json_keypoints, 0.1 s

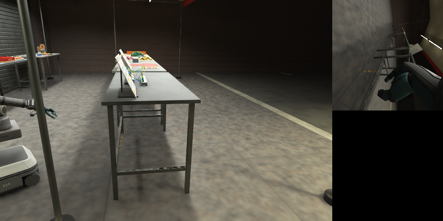R 420 -200 579, 53 -31 -79, 66 73 15, 14, tips 12 21 104, 12 57 105, 6 36 62. Base. Camera -32 -2098 1203, 64 70 -31, 74 -67 2
{"arm": {"points": [356.2, -162.4, 674.3, 408.5, -212.0, 576.9, 430.7, -187.2, 582.1], "thumb": [12.4, 20.7, 104.3], "index": [12.4, 57.4, 105.5], "middle": [5.6, 36.5, 62.2]}, "base": [0.0, 0.0, 0.000]}

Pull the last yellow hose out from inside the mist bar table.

{"arm": {"points": [355.7, -161.9, 643.8, 407.9, -211.6, 546.3, 430.2, -186.7, 551.5], "thumb": [13.0, 20.3, 104.5], "index": [12.2, 57.4, 105.5], "middle": [5.6, 36.6, 62.3]}, "base": [0.2, 0.0, -0.001]}
